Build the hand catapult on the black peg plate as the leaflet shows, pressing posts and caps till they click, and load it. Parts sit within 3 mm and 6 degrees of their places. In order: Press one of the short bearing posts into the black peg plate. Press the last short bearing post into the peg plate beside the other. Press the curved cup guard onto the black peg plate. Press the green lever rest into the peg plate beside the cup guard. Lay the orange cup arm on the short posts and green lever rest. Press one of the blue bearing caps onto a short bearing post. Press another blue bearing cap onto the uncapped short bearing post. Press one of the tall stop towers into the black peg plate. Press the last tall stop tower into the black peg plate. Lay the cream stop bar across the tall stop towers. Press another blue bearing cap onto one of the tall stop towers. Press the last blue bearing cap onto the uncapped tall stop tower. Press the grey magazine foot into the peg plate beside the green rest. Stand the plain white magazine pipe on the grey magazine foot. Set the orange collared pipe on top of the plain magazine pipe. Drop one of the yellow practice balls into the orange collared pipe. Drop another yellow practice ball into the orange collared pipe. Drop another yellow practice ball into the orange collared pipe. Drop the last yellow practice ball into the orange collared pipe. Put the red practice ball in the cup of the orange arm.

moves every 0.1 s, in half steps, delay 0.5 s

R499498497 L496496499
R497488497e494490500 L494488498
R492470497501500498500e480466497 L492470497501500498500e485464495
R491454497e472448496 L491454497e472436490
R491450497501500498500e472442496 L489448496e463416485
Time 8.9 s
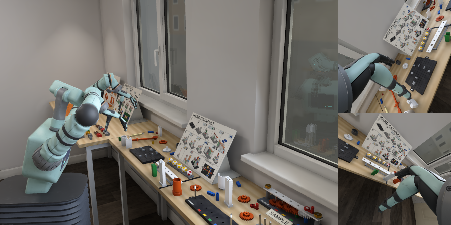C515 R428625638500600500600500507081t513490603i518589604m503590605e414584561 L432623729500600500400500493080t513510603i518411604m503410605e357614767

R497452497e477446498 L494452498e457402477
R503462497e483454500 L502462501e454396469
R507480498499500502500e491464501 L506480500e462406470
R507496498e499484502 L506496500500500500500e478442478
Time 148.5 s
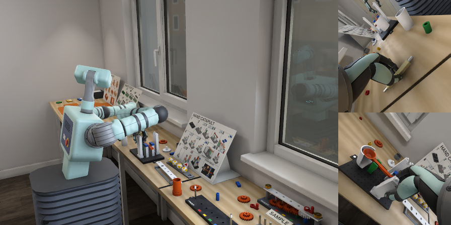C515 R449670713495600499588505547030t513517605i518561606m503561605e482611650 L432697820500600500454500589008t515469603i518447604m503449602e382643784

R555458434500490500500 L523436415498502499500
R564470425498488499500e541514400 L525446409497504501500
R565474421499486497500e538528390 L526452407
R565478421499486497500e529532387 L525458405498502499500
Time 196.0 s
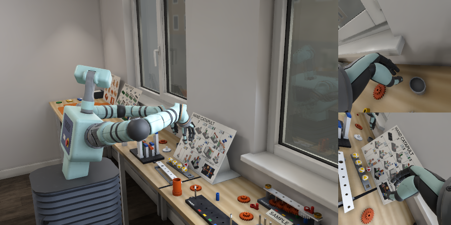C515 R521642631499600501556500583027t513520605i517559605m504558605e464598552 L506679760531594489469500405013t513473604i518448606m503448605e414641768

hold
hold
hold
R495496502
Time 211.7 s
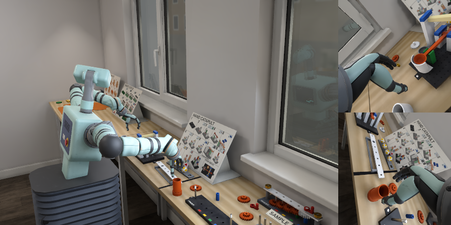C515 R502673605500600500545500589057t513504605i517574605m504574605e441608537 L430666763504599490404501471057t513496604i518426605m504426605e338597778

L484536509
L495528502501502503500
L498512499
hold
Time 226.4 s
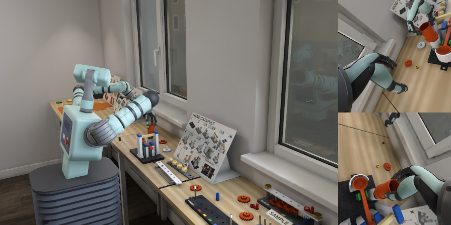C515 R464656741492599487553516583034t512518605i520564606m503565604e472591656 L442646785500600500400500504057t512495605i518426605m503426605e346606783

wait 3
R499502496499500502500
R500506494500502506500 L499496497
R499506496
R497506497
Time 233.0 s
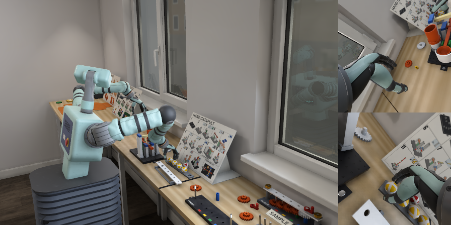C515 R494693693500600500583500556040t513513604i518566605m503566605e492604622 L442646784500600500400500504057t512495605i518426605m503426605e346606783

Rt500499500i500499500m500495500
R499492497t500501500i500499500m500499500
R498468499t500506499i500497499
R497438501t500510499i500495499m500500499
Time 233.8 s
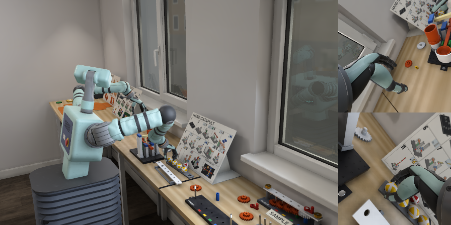C515 R494690693500600500583500556030t513516604i518559605m503558606e492602622 L443646784500600500400500504057t512495605i518426605m503426605e346606783

R461420552498494499500
R456426561500494500500t501509498
R451436568500494500500t501510498
R448446571500492500500
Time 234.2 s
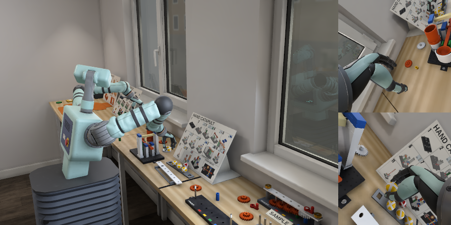C515 R491671698500600501582500557028t513518604i518558605m503559605e487588622 L442645784500600500400500504057t512495605i518426605m503426605e346606783

R445456574502492501500
R444466576502492501500
R447482573502492501500
R452496564503494499500
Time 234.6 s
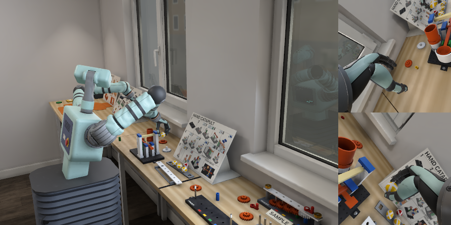C515 R482655712500600499580500560027t513518604i518558605m503558605e479579631 L442646784500600500400500504057t512495605i518426605m503426605e346606783

R464512549503496499500
R474524533502496501500
R486534516
R497536503
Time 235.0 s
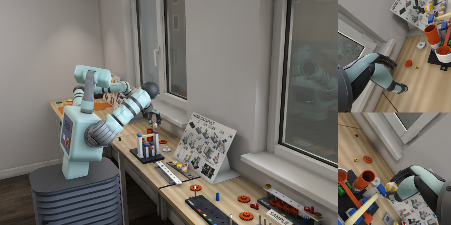C515 R469648729500600499576501565027t513518604i518558605m503558605e471578645 L442646784500600500400500504057t512495605i518426605m503426605e346606783

R499520497
R499504497
hold
hold
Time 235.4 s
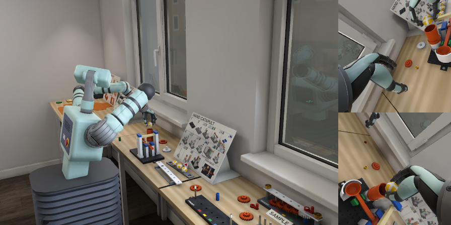C515 R463653738500600500574500567027t513518604i518558605m503558605e467583654 L442646784500600500400500504057t512495605i518426605m503426605e346606783

R499498497t501507499i499495499m500498500
Rt500502500i500498500m500499500
R499498496t500499500i500501500m500501500
Rt500499500i500501500
Rt500498500i500502500m500502500
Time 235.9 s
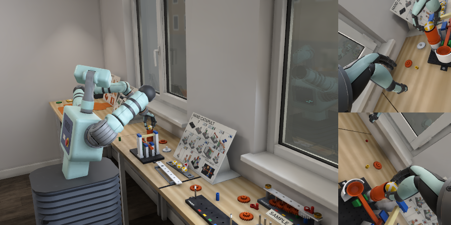C515 R463656738500600500574500567027t513518604i518558605m503558605e467584655 L442646784500600500400500504057t512495605i518426605m503426605e346606783

Rt500498500i500503500m500503500
Rt500494500i500507500m500506500
Rt500494500i500509500m500508500
R497492497m500507500
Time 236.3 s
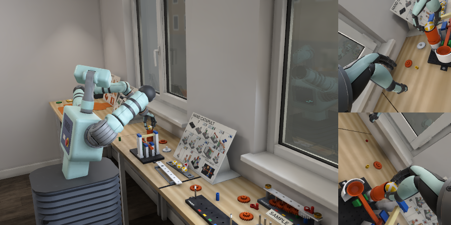C515 R463657738500600500574500567030t513516605i518559606m503559605e467584655 L442646784500600500400500504057t512495605i518426605m503426605e346606783

R498486495
R503476486
R513472475
R530482451500504500500
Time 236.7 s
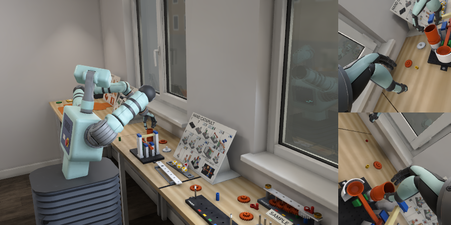C515 R463657738500600500574500567040t513512605i518565606m503565605e467584655 L442646784500600500400500504057t512495605i518426605m503426605e346606783

R546494429498506499500e528480444
R553504419498506499500
R555512415500506500500
R555518415500506500500
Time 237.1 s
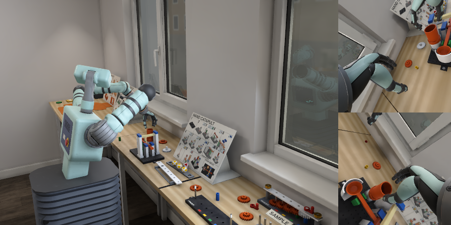C515 R464653735500600500574500567046t513510605i518569606m503569605e468582652 L442646784500600500400500504057t512495605i518426605m503426605e346606783

R554522417498506499500
R552528418498506499500
R552532418498508499500
R551538420
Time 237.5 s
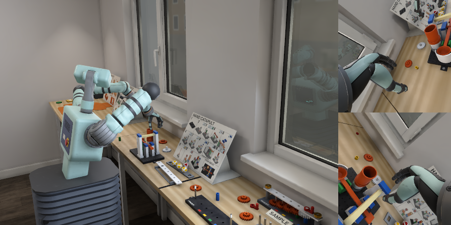C515 R476654719500600501577500564047t513510605i518569606m503569605e476578637 L442646784500600500400500504057t512495605i518426605m503426605e346606783

R550542424500506500500
R544548433500506500500
R537554441498504499500
R526558454498504499500e515534480
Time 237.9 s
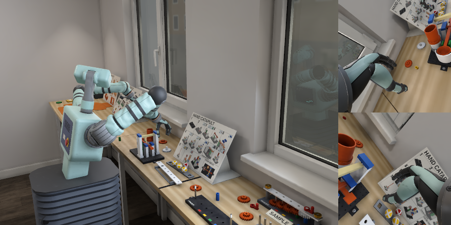C515 R488660701500600500580499560047t513510605i518569606m503569605e483582621 L442646784500600500400500504057t512495605i518426605m503426605e346606783

R517558468e515538493
R508550484e515536499
R502538494
R499520497
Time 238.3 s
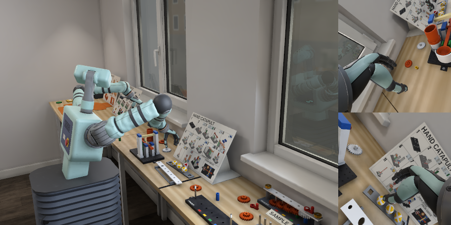C515 R498672686500600500582500557047t513510605i518569606m503569605e489590609 L442646784500600500400500504057t512495605i518426605m503426605e346606783

hold
hold
hold
R499510497t500501500i499499500m500499500
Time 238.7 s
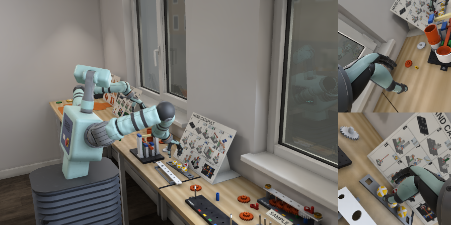C515 R501683682500600499583500556047t513510605i518569606m503569605e492597608 L442646784500600500400500504057t512495605i518426605m503426605e346606783

R501524498
R501528498
R499526497502500501500
R497520497
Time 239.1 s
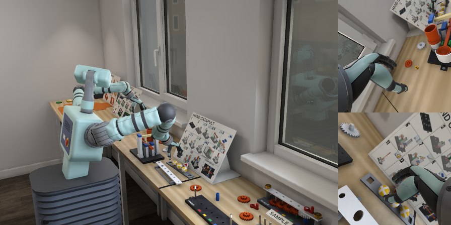C515 R501684682500600500583500556047t513510605i518569606m503569605e492597608 L442645784500600500400500504057t512495605i518426605m503426605e346606783

R499514497
R499506497
R499500497
hold
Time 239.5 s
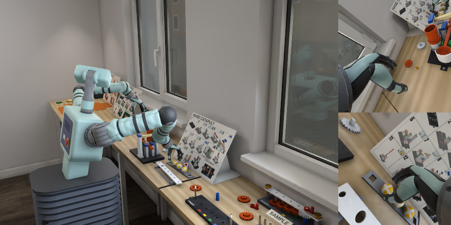C515 R501690682500600500583500556045t513511605i517568606m503568606e493602609 L443646784500600500400500504057t512495605i518426605m503426605e346606783

hold
R499498497t500503500i500497500m500497500
Rt500505500i500495500m500495500
R499498497m500495500
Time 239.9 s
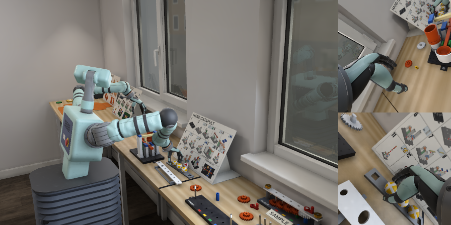C515 R501693682500600500583500556045t513511605i517568606m503568606e494604610 L442646784500600500400500504057t512495605i518426605m503426605e346606783

Rt500505500i500494500m500494500
R499498497t500504500i500494500m500494500
Rt500504500i500494500m500494500
Rt500504500i500494500m500494500
R499492497t499500500i500498500m500499500
R498468499t500505499i500496499m500499499
R497440503t500510498i500495498m500498499e488456498
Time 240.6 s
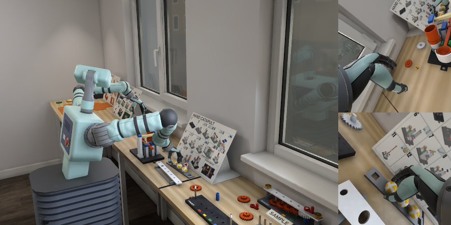C515 R501693682500600500583500556033t513516605i517562606m503562606e494604610 L442646784500600500400500504057t512495605i518426605m503426605e346606783

R490418511t501512497i500494498e482440502 Le506504502
R481406523500498500500t501512498i500493499m501496499e477440511
R472408537t501511498i500492499
R464416549500496500500t501510498i500492498
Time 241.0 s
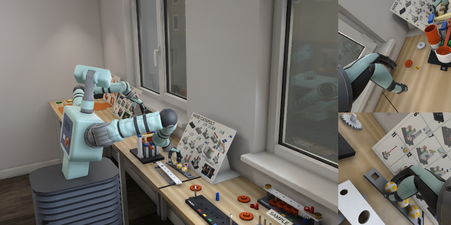C515 R501692682500600500583500556029t513516605i517558606m503558606e493602609 L442646784500600500400500504057t512495605i518426605m503426605e346606783

R459426558500494500500
R456432565
R452442570500496500500
R447448573500492500500
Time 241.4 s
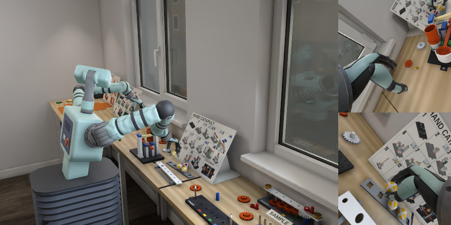C515 R498674686500600501582499557027t513518604i518558606m503558606e488589611 L442645784500600500400500504057t512495605i518426605m503426605e346606783

R447454575500492500500e466478569
R446462577500494500500
R443472578502494501500
R445480578502494501500
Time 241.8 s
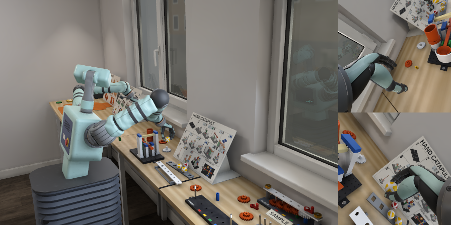C515 R489658700500600500581499559027t513518604i518558605m504558606e482580622 L442646784500600500400500504057t512495605i518426605m503426605e346606783

R450490571502494501500
R455500563503494499500
R464514549503496499500
R473524535
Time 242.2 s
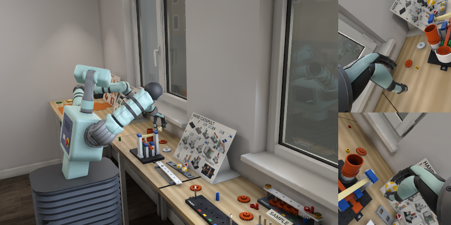C515 R477649718500600499577500563027t513518604i518558605m504558605e474576638 L442646784500600500400500504057t512495605i518426605m503426605e346606783

R485532518502498501500t502511498
R497534503
R501520498
R499504496
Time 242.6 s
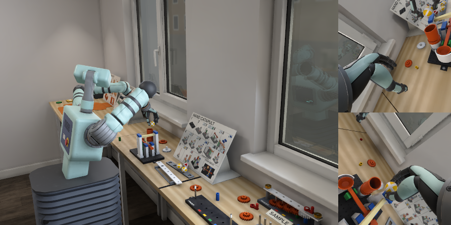C515 R466649734500600499575500566027t513518604i518558605m504558605e467579651 L442646784500600500400500504057t512495605i518426605m503426605e346606783

hold
hold
R499498497t501508499i499495499m500497499
R501500498t500503500i500498500m500499500
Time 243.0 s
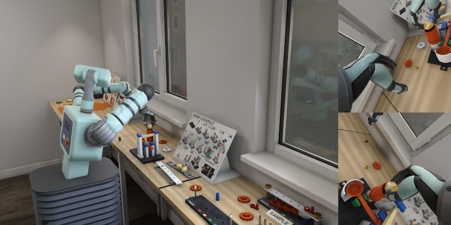C515 R463656738500600500574500567027t514518605i518558605m504558605e467583655 L442646784500600500400500504057t512495605i518426605m503426605e346606783

Rt500499500i500501500m500501500
Rt500499500i500501500m500502500
Rt500498500i500502500m500502500
Rt500498500i500503500m500503500
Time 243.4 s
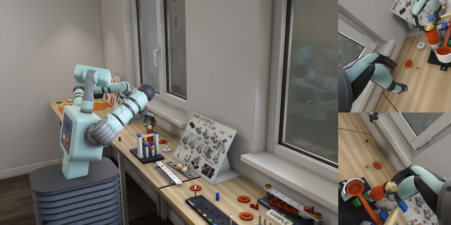C515 R463656738500600500574500567027t514518605i518558605m504558605e467583655 L442646784500600500400500504057t512495605i518426605m503426605e346606783

Rt500495500i500506500m500507500
Rt500493500i500509500m500509500
R498492495t499495500
R498486493
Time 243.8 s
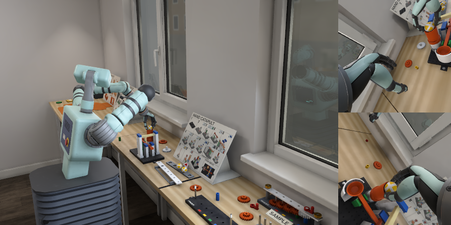C515 R463657738500600500574500567031t514516605i518559605m504559606e467584655 L442646784500600500400500504057t512495605i518426605m503426605e346606783

R503478486
R511472474
R530478451500502500500
R546490429500504500500
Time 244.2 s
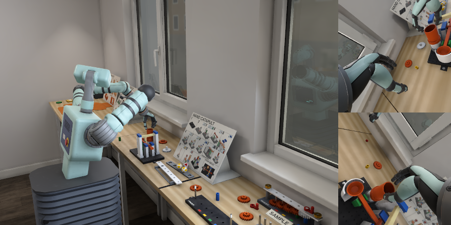C515 R463657738500600500574500567043t514511605i518566606m504566606e467583655 L442646784500600500400500504057t512495605i518426605m503426605e346606783

R552500417500506500500e534486433
R554506413500506500500
R554510413498504499500
R554512413498504499500
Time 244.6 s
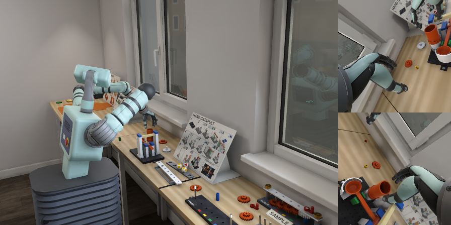C515 R465652734500600500574500567047t513509605i518569606m504569606e470580649 L442646784500600500400500504057t512495605i518426605m503426605e346606783

R555514413498506499500
R554518413497506501500
R554520413
R553522415500504500500
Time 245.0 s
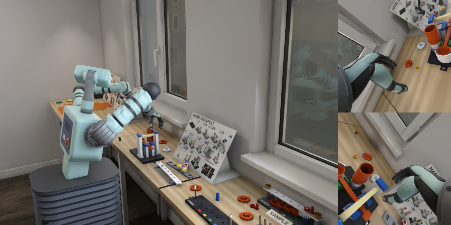C515 R477653716500600501577499564047t513509605i518569606m504569606e478577632 L442646784500600500400500504057t512495605i518426605m503426605e346606783

R552524417500506500500e512520424
R552528418498506499500
R552532418498506499500
R548536422
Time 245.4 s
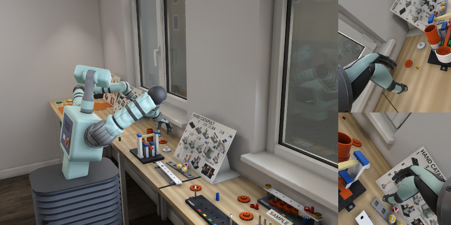C515 R490657697500600500579500562047t513509605i518569606m504569606e484581613 L442646784500600500400500504057t512495605i518426605m503426605e346606783

R545542427500504500500
R539546435
R530550451500504500500
R520552467
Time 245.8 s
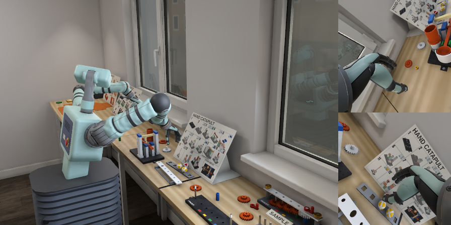C515 R502664679500600500581500559047t513509605i518569606m504569606e486587596 L442646784500600500400500504057t512495605i518426605m503426605e346606783

R511548481e511526506
R503538492
R499518497
hold
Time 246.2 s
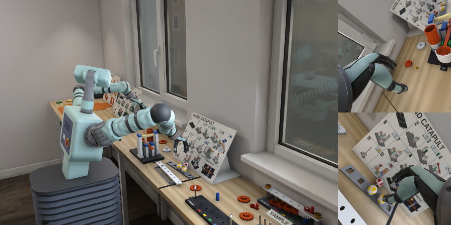C515 R511674664500600500582500557047t513509605i518569606m504569606e487595584 L442645784500600500400500504057t512495605i518426605m503426605e346606783

R496498499
hold
R498500499t500502500i500499500m500499500
R498510499t500501500
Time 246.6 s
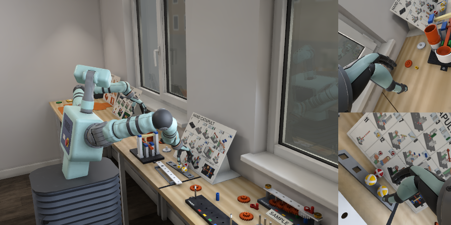C515 R514684661499600500583500556047t513509605i518569606m504569606e488599585 L443646784500600500400500504057t512495605i518426605m503426605e346606783

R499522497499498497500
R501526498
R498526499
R498520499
